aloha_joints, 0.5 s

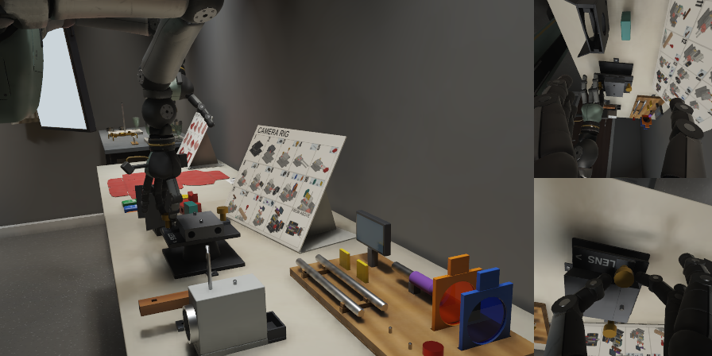R joints 95 -14 -117 97 -62 2 93, 354 116 100, -1 -2 -100, -29 96 -1, 31, tips 0 -25 145, 23 79 144, 0 24 146, -23 80 144. L joints -38 107 32 109 -62 34 -54, 452 354 278, -1 -48 -88, 100 0 -1, 126, tips 0 76 145, 23 -74 147, 0 -74 147, -23 -74 147. Torso joints 885. Base. Camera 207 -990 406, 33 92 -21, 94 -35 -5
[-0.670, 1.872, 0.559, 1.897, -1.084, 0.601, -0.938, 1.00, 0.000, 0.076, 0.145, 0.023, -0.074, 0.147, 0.000, -0.074, 0.147, -0.023, -0.074, 0.147, 1.659, -0.240, -2.048, 1.688, -1.076, 0.042, 1.620, 0.25, 0.000, -0.025, 0.145, 0.023, 0.079, 0.144, 0.000, 0.024, 0.146, -0.023, 0.080, 0.144, 0.885, 0.000, 0.000, 0.000]

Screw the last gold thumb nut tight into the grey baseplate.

[-0.662, 1.873, 0.562, 1.897, -1.091, 0.606, -0.937, 1.00, 0.000, 0.076, 0.145, 0.023, -0.074, 0.147, 0.000, -0.074, 0.147, -0.023, -0.074, 0.147, 1.699, -0.248, -2.072, 1.700, -1.033, 0.072, 0.559, 0.26, 0.000, -0.026, 0.145, 0.023, 0.095, 0.135, 0.000, 0.025, 0.147, -0.023, 0.098, 0.134, 0.882, 0.000, 0.000, 0.000]
